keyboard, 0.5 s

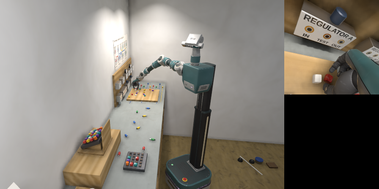R -80 830 2189, 1 100 0, -84 1 54, 16, tips 15 25 124, 15 69 126, 6 44 74, -10 40 66, -21 39 59. Base. Camera 866, 0 39 92, 100 0 0

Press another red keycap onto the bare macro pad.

> x8 thumb 0 5 0 index 0 -5 0
